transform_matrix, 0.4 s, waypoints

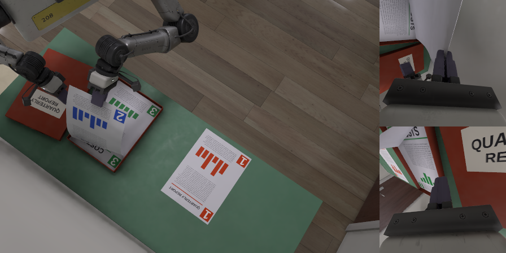R 153 -153 868, 59 17 -79, -76 -22 -61, 0. L 310 -83 1050, 30 -64 -71, 30 -64 71, 2. Base. Camera 793 -183 2161, -20 23 -95, 63 77 6
right matrix: 0.275 -0.761 0.588 0.153 -0.962 -0.215 0.170 -0.153 -0.003 -0.612 -0.791 0.868; gripper: 0.000
left matrix: 0.904 0.304 0.302 0.310 0.428 -0.637 -0.641 -0.083 -0.002 0.709 -0.706 1.050; gripper: 0.002
base: 0.000 0.000 0.000

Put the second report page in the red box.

right matrix: 0.274 -0.761 0.588 0.153 -0.962 -0.215 0.170 -0.152 -0.003 -0.612 -0.791 0.868
left matrix: 0.957 0.206 0.204 0.286 0.290 -0.665 -0.688 0.036 -0.006 0.717 -0.697 0.936; gripper: 0.000
